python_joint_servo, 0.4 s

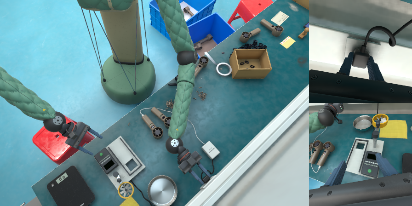R joints 98 22 -132 89 -5 7 -81, 873 58 209, 27 72 -64, 94 -34 0, 75. L joints 27 27 -20 70 -59 -53 91, 975 579 150, 70 71 1, -71 70 0, 35. Torso joints 803. Camera 1084 362 1221, -40 -4 -91, -8 100 -1
right.servo_j([1.703, 0.387, -2.297, 1.553, -0.093, 0.117, -1.420])
right.gripper.move(0.075)
left.servo_j([0.468, 0.470, -0.353, 1.220, -1.030, -0.925, 1.596])
left.gripper.move(0.035)
torso.move(0.803)

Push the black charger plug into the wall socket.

right.servo_j([1.702, 0.386, -2.297, 1.551, -0.092, 0.119, -1.419])
left.servo_j([0.468, 0.470, -0.353, 1.222, -1.027, -0.925, 1.594])
left.gripper.move(0.066)
